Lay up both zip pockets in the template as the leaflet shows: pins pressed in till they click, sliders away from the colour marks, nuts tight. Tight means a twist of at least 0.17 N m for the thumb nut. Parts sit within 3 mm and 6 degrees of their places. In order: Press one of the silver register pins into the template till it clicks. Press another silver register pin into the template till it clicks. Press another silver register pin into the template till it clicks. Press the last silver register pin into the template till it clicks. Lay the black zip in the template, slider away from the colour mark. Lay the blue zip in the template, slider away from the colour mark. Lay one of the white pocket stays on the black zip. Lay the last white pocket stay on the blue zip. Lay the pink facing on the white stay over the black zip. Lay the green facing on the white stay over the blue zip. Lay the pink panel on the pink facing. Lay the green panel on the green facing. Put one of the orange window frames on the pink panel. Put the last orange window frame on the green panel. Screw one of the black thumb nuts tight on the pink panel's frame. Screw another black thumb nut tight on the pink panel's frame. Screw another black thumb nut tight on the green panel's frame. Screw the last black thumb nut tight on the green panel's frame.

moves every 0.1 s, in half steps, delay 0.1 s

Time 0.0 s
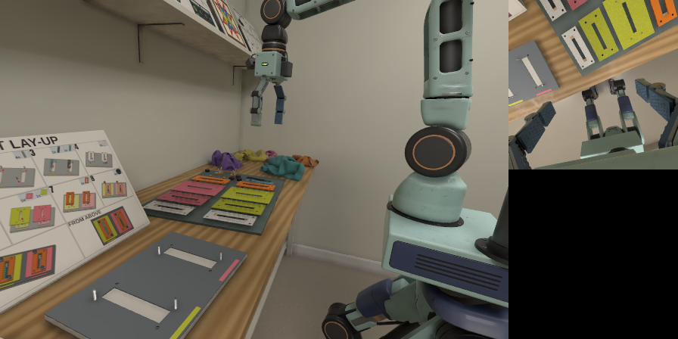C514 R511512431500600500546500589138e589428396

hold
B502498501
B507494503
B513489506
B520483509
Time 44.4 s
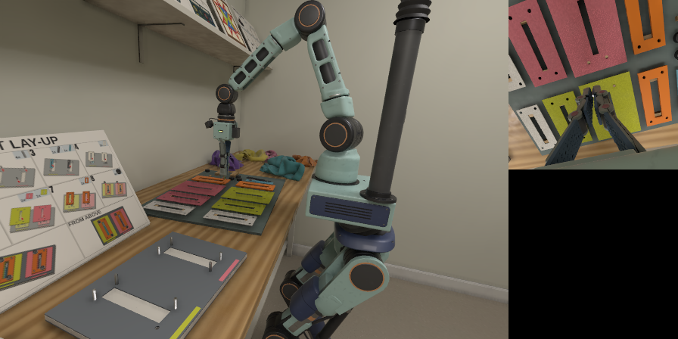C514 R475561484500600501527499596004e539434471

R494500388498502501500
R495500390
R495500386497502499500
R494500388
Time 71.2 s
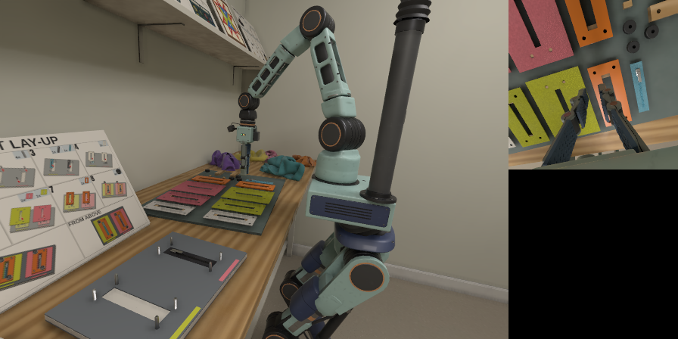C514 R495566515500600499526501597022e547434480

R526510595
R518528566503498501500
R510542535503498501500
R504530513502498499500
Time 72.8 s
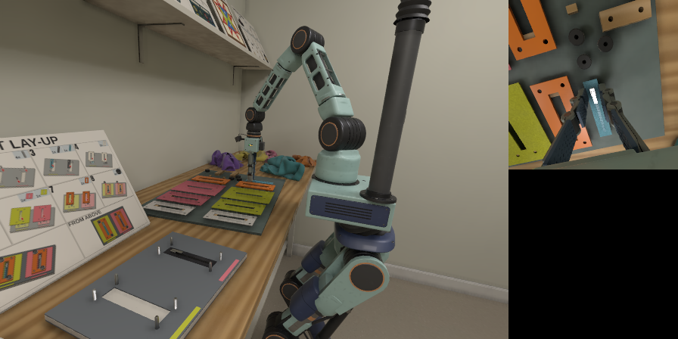C514 R502579536500600500524500597022e543443497

R500500500500500500490
R500502500500500500490
R500500500500500500494
R500500500
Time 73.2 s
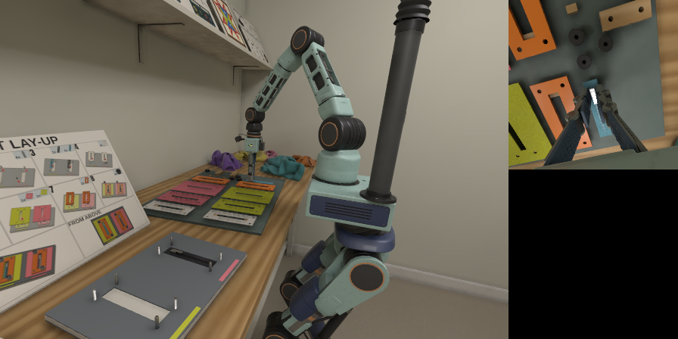C514 R502579536500600500524500597010e543443497

hold
hold
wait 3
R500486500
R499470498
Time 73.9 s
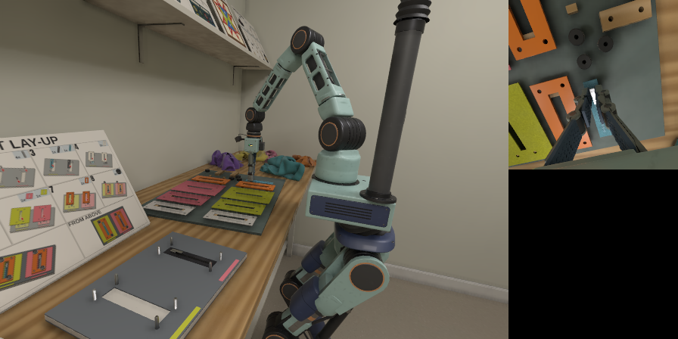C514 R502579536500600500524500597009e543443497

R497446484
R490434465
R480450435500502500500
R471478408
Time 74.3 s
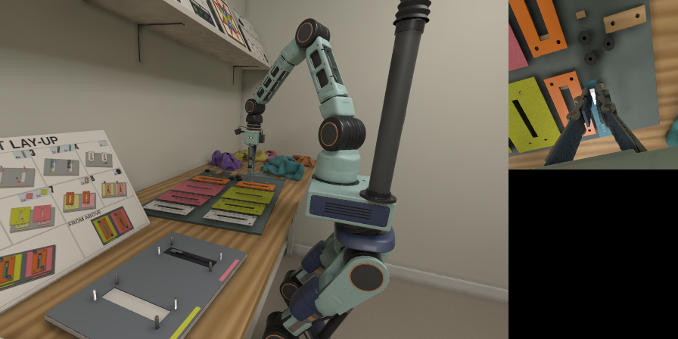C514 R501569532500600500524500597009e546438489

R467494397
R466498393500502500500
R467500395
R467500395498502501500e496492470
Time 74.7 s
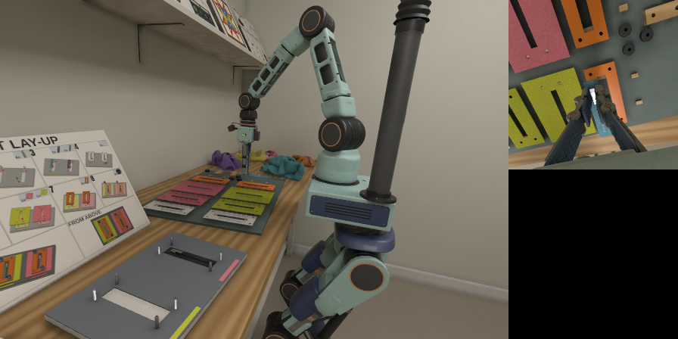C514 R494566511500600501525499597009e546434477

R466500393
R469500394497502499500
R469500394497502499500
R469500394498502501500
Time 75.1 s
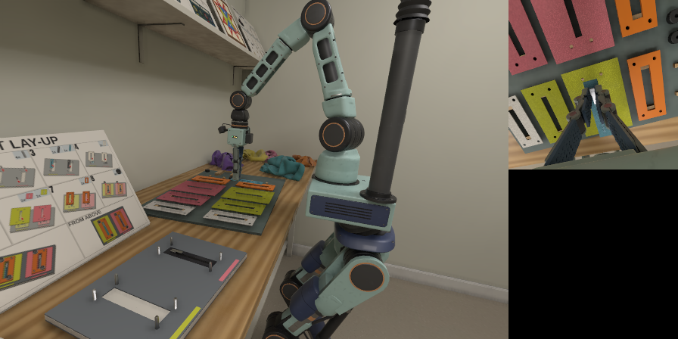C514 R487566488500600501527499596009e544432470

R469500394498502501500
R469500394498502501500
R467500395498502501500
R469500394498502501500
